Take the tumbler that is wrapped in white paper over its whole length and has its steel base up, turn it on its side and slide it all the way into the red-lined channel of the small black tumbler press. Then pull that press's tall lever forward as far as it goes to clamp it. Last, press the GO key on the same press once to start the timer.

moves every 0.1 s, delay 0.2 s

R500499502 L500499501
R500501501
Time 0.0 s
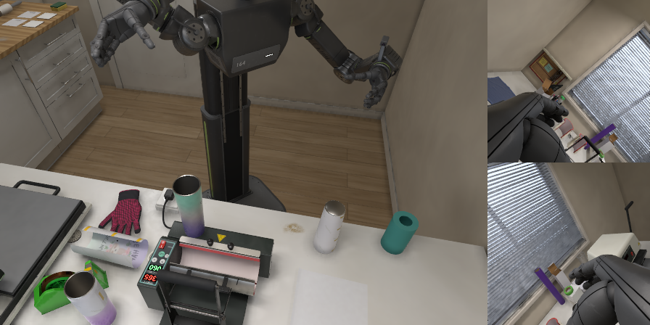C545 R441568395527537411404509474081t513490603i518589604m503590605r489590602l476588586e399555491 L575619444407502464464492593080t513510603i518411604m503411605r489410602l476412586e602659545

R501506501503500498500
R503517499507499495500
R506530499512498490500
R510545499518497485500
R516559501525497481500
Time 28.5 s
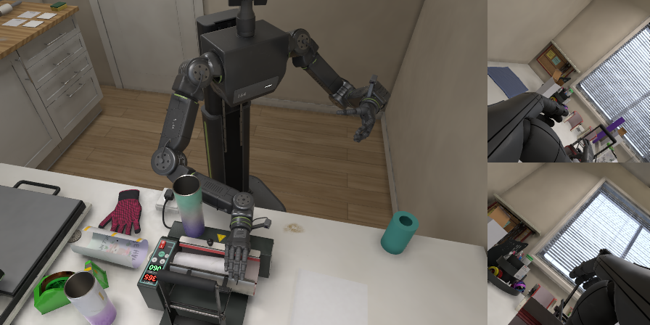C545 R495704354494560421494420440081t513489603i518590604m503589606r489590602l476587586e435689445 L576650445407502464464491593080t513510603i518411604m503411605r489410602l476412586e602689545

R514469503e511500496
R515464503t493501499e514502497
R513467503t500501501e515505500
R510471502t509501502e515507502
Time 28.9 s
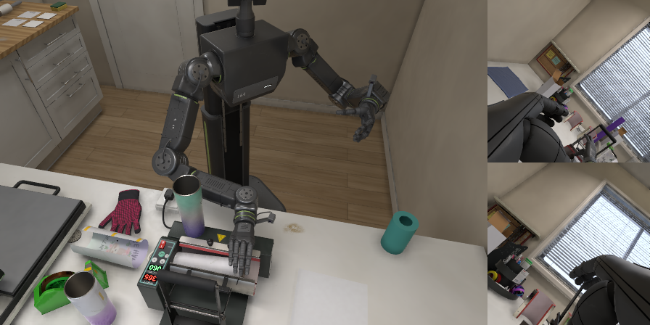C545 R498697355493561421495421440081t502488601i518590604m503589606r489590602l476587586e436688443 L575649445407502464464492593080t513510603i518411604m503411605r489410602l476412586e602689545

R506480501t510500502
Rt508500501
hold
hold
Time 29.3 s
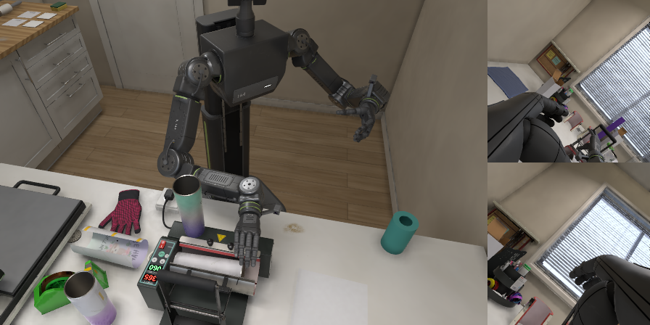C545 R502688355493561421495421439081t510489603i518590604m503589606r489590602l476587586e440690444 L575650445407502464464491593080t513510603i518411604m503411605r489410602l476412586e602689545

R500499501
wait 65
L499499501
R499495501e502497500 L499495501e500496499
R499489501e502490500 L499489501e500489499
R500480501e502482500 L500480501e500481499
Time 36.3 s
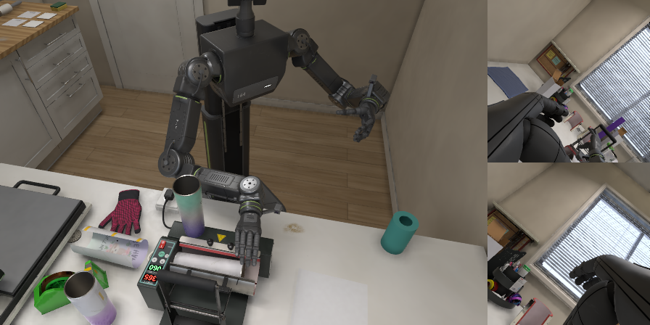C545 R502688355493561421495421439081t512489603i518590604m503589606r489590602l476587586e441690444 L575650445407502464464491593080t513510603i518411604m503411605r489410602l476412586e602689545

R500473501e502475499 L500473501e500475498
R500466501e502471498 L500466501e502470497
R499466501e501471499 L499466501e501470497
R499468501e501471499 L499468501e501470498
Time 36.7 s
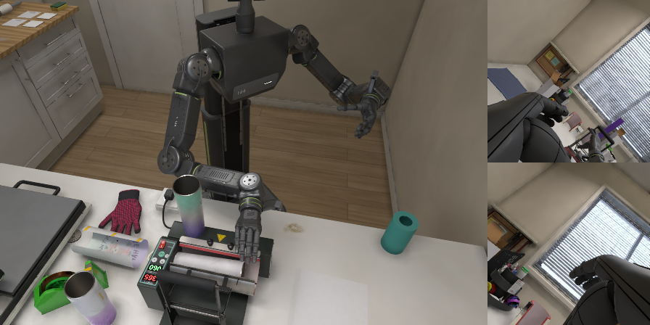C545 R502683355493561421495421439081t512489603i518590604m503589606r489590602l476587586e441686444 L575645445407502464464491593080t513510603i518411604m503411605r489410602l476412586e602685545

R499470501e501472500 L499471501e500472499
R499471501e501472499 L499471501e500472499
R499470501e502472499 L499471501e500472499
R500472501e502472500 L500472502e499472499
